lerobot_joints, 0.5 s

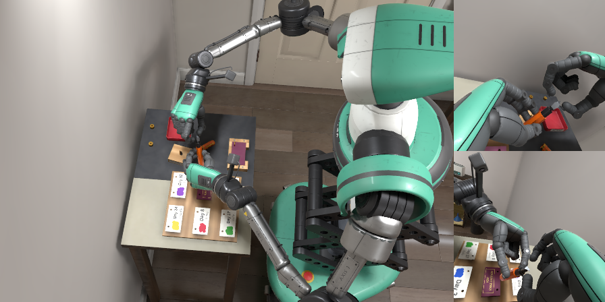R joints 71 46 -68 95 117 -49 -37, 509 -27 855, -18 43 -88, 37 86 34, 11, tips 17 28 106, 17 66 108, 6 43 74, -10 40 66, -22 39 59. L joints 28 44 -45 121 18 -31 99, 498 1 820, 15 -87 -46, -98 -17 0, 10, tips 16 -31 126, 24 -58 126, 5 -56 126, -10 -43 57, -21 -39 54. Torso joints 181. Base. Camera 381 687 1988, 3 -52 -85, -99 -11 4
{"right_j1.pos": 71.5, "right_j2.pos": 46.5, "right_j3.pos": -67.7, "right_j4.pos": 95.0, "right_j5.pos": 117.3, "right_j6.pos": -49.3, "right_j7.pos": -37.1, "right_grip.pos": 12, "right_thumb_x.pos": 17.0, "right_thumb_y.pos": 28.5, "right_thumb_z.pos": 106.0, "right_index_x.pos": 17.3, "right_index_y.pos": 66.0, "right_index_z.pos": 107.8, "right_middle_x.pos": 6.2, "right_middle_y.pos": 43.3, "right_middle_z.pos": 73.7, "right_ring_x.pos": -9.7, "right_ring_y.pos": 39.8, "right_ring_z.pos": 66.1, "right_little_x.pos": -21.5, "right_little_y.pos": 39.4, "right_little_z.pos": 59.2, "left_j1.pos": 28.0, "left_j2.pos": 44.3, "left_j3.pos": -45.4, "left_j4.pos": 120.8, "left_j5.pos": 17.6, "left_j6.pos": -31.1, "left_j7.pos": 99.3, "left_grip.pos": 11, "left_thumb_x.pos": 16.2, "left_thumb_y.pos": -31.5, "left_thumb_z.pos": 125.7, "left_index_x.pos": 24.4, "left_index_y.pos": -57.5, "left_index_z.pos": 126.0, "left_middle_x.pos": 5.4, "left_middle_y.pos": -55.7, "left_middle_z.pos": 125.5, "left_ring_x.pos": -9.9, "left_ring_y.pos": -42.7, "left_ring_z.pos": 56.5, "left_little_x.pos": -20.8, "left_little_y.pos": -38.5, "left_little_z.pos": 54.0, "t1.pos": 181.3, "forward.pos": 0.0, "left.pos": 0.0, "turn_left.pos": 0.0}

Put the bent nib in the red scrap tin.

{"right_j1.pos": 83.1, "right_j2.pos": 53.0, "right_j3.pos": -81.7, "right_j4.pos": 112.5, "right_j5.pos": 74.9, "right_j6.pos": -41.1, "right_j7.pos": 43.0, "right_grip.pos": 11, "right_thumb_x.pos": 16.9, "right_thumb_y.pos": 28.4, "right_thumb_z.pos": 106.0, "right_index_x.pos": 16.7, "right_index_y.pos": 66.4, "right_index_z.pos": 107.9, "right_middle_x.pos": 6.1, "right_middle_y.pos": 43.3, "right_middle_z.pos": 73.2, "right_ring_x.pos": -9.7, "right_ring_y.pos": 39.9, "right_ring_z.pos": 66.2, "right_little_x.pos": -20.8, "right_little_y.pos": 39.5, "right_little_z.pos": 59.4, "left_j1.pos": 28.0, "left_j2.pos": 44.3, "left_j3.pos": -45.4, "left_j4.pos": 120.9, "left_j5.pos": 17.6, "left_j6.pos": -31.2, "left_j7.pos": 99.3, "left_grip.pos": 0, "left_thumb_x.pos": 17.1, "left_thumb_y.pos": -55.7, "left_thumb_z.pos": 117.4, "left_index_x.pos": 21.3, "left_index_y.pos": -46.7, "left_index_z.pos": 122.0, "left_middle_x.pos": 5.0, "left_middle_y.pos": -44.3, "left_middle_z.pos": 119.0, "left_ring_x.pos": -10.1, "left_ring_y.pos": -42.1, "left_ring_z.pos": 56.5, "left_little_x.pos": -20.5, "left_little_y.pos": -39.2, "left_little_z.pos": 54.1, "t1.pos": 181.1, "forward.pos": 0.0, "left.pos": -0.1, "turn_left.pos": 0.0}
